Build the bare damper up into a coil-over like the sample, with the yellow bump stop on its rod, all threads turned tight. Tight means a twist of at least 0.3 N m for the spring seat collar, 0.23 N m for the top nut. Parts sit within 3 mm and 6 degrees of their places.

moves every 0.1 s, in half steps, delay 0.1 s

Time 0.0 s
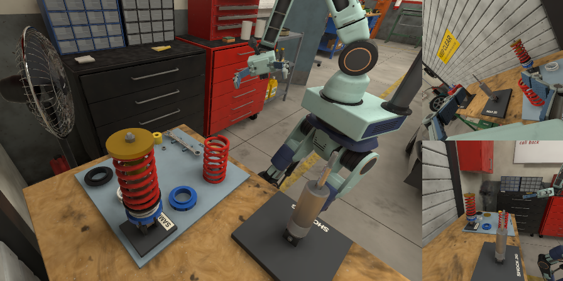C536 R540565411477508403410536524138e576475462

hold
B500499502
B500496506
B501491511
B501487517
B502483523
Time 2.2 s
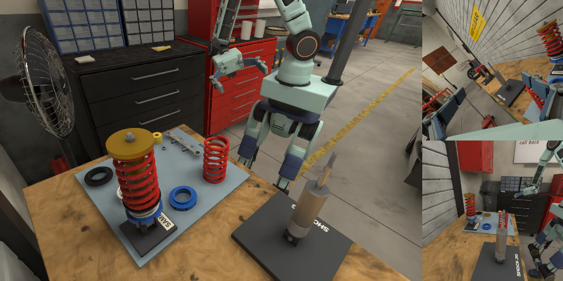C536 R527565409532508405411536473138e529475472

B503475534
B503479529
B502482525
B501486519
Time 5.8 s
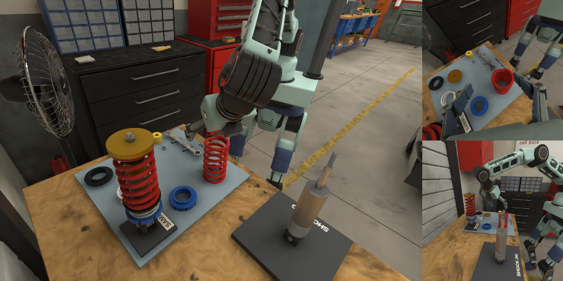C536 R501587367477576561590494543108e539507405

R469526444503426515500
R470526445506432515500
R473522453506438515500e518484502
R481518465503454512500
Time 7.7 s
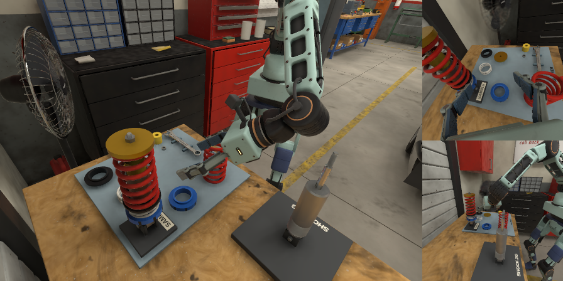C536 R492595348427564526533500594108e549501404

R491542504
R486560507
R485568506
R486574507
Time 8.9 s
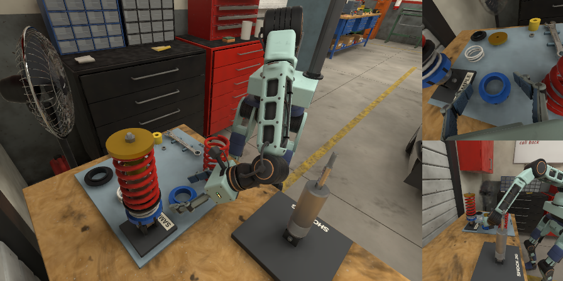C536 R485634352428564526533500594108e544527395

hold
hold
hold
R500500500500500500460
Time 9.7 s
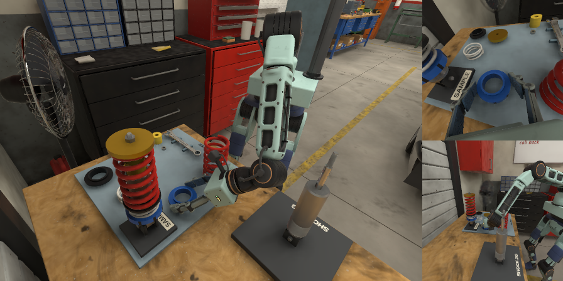C536 R485635352428564526533500594085e544527395

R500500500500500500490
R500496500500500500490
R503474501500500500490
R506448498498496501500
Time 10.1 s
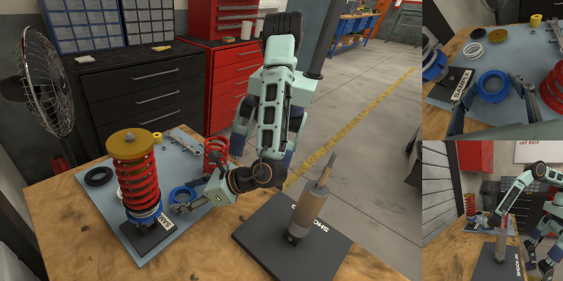C536 R485635352428564526533500594084e544527395

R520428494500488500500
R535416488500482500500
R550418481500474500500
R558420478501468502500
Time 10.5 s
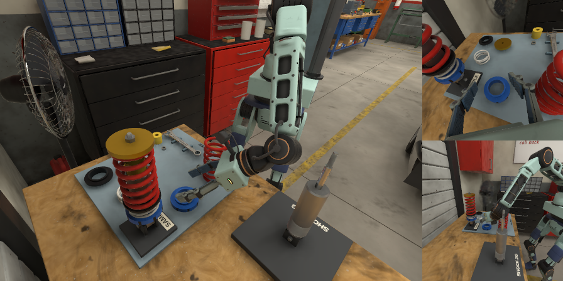C536 R492616349425564514519501598085e549508400

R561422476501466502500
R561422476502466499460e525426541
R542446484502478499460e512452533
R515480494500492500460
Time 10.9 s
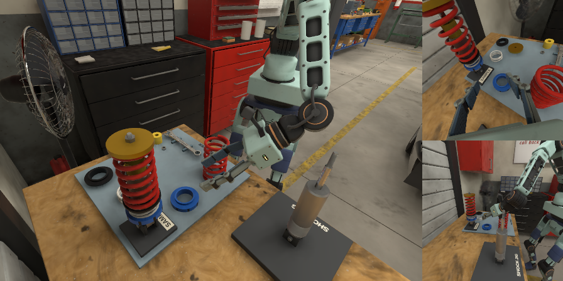C536 R503602345423564498497500600070e554495407

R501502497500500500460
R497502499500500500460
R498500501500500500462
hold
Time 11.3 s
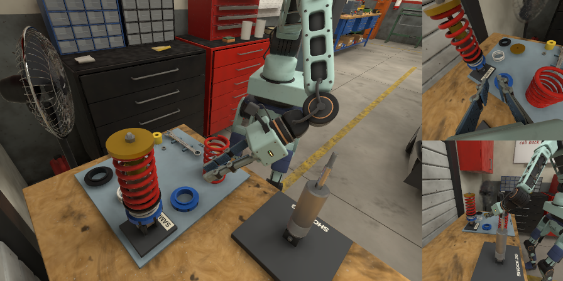C536 R504601345423564496495500600009e555492409

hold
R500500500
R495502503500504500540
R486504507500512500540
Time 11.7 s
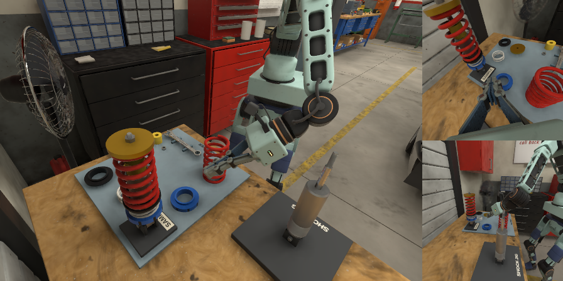C536 R503601345423564497497500600000e554493408

R475508510500520500540
R468510514500526500540
R465510516500528500540
R467510515500526500540
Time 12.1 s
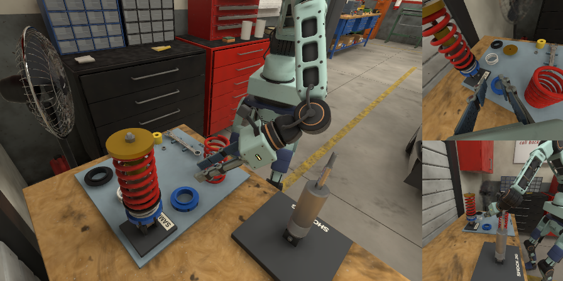C536 R498603347424564509512500599042e553497406

R472510512500524500540
R480506509500516500540
R487502506500510500531
hold
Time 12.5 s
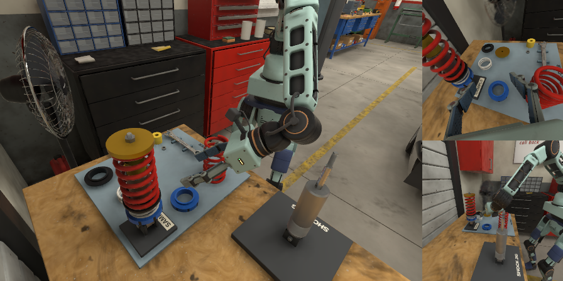C536 R492604350426564521527500596099e549503403

hold
hold
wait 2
R496518501
R489540502
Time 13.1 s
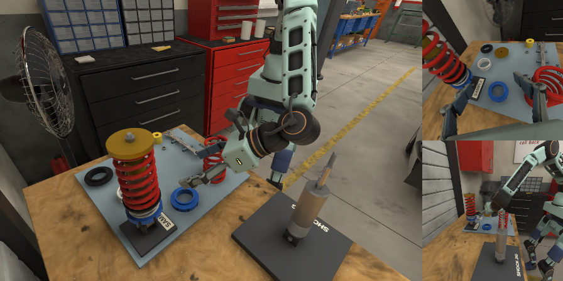C536 R492604350426564522528500596108e549503403

R485558503
R483570504
R482574505
R481574503
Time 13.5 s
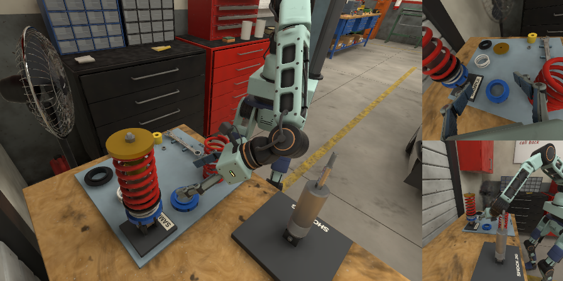C536 R489618351426564522528500596108e547513399

R485570503
R494562502e489546488
R498546501
R498532501
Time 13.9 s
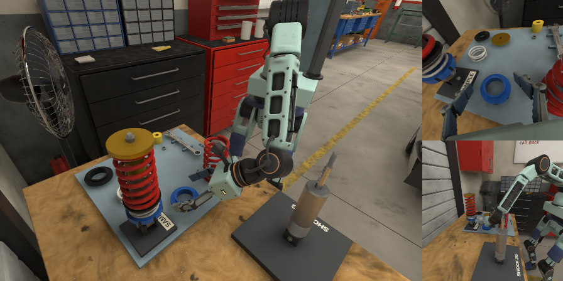C536 R486632351426564522529500596108e545523396

R500516500
hold
hold
hold
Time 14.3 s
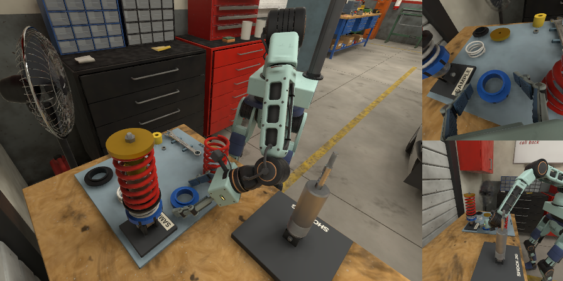C536 R486635352426564522528500596108e545525395

R500500500500500500460
R500500500500500500460
R500500500500500500460
R500500500500500500460
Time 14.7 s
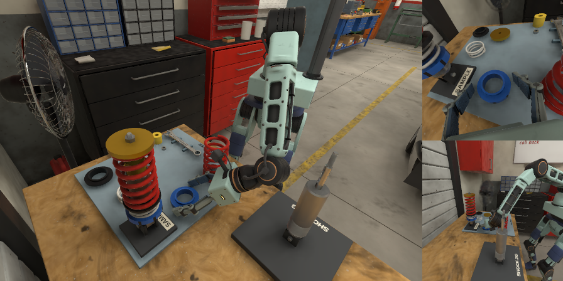C536 R486635352426564522528500596091e545525395

R500500500500500500460
R500500500500500500490
R500500500500500500490
R500500500500500500490
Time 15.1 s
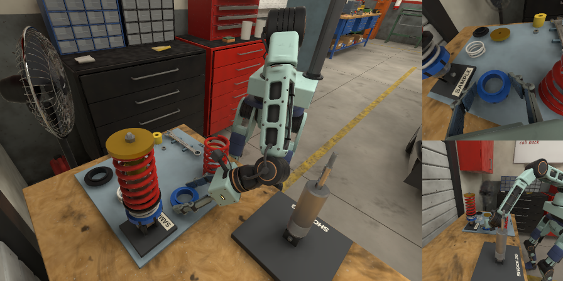C536 R486635352426564522528500596084e545525395

R500496500
R502476499
R505450497500496500500
R520428494500490500500
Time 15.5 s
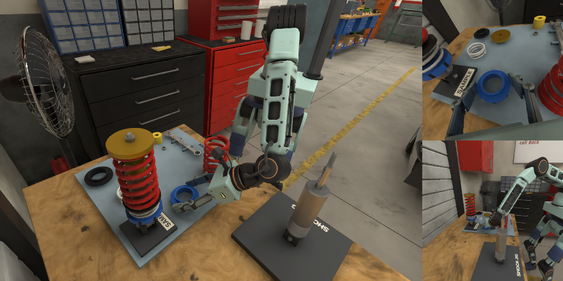C536 R487630351426564520527500596084e546520396

R533414488500482500500
R548412482501474502500
R556418479501470502500
R559422477500468500500e526424538
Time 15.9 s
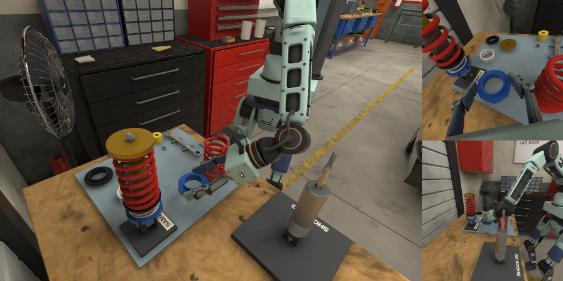C536 R496612347423564506508501600084e552502403

R558422478502468499500
R559422477502468499500
R560424479501468502500
R559420477501466502500
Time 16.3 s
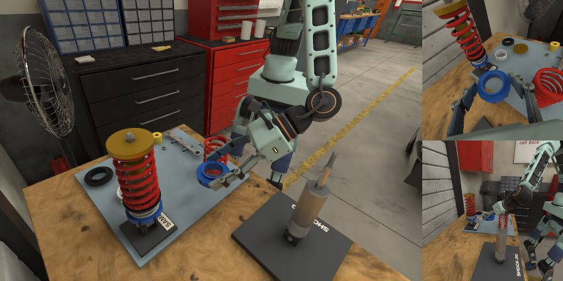C536 R509595342424564487483500599084e558486413

R558422478500468500500
R558422478500468500500
R559422477500468500500
R559420477500468500500
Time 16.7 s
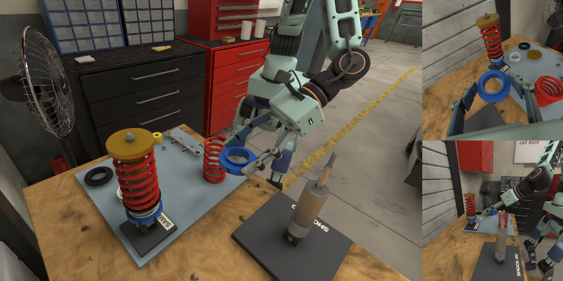C536 R522578337430564468459500591084e562475425

R556422476500468500500
R558422475500466500500
R559424477500466500500
R567432474500470500500
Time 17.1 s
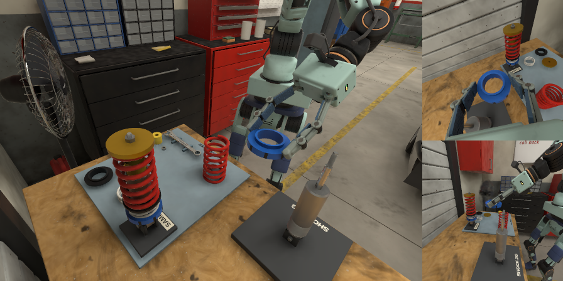C536 R535561332440564452437500578084e566466438

R576446470500476500500
R584472463500486500500
R582494464500494500500
R566504472
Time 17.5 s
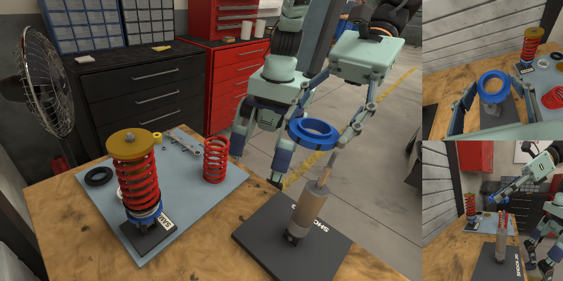C536 R552554325446564446429500570084e569466438

R542504484
R519500492
hold
hold
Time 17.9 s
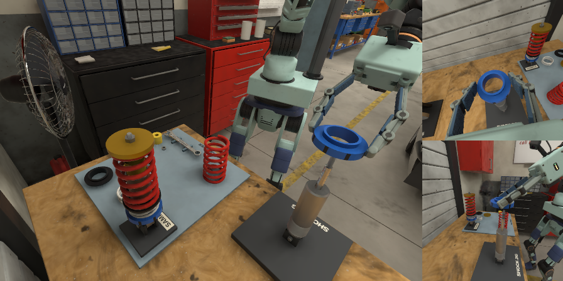C536 R558554322446564445429500570084e570468435

hold
hold
R507522503
R512548507e498512479
R512576507e498520465
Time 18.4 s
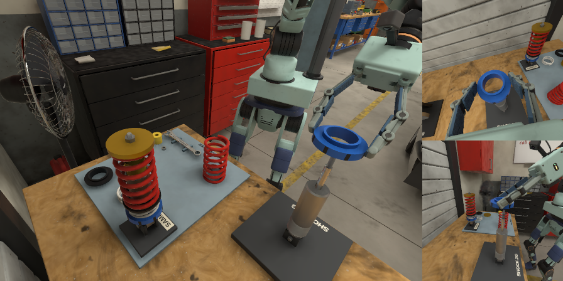C536 R558556323446564445428500570084e570468434

R508592504
R504594502
R500584500
R500568500500498500500
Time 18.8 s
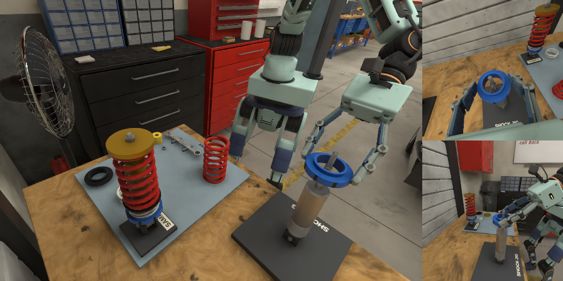C536 R560577324446564445429500570084e571476423

R500558500
R500564500
R502580499
R499590498
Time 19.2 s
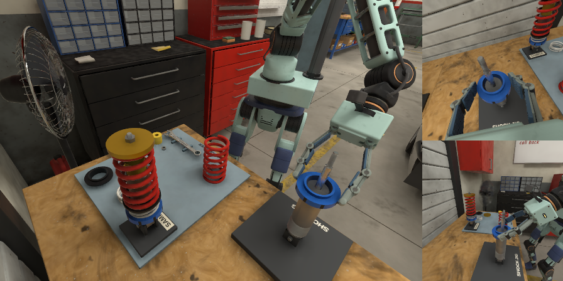C536 R560589324447564445428500569084e571480417

R499590498e500554450
R501576497e498550458
R501556497
R501540497
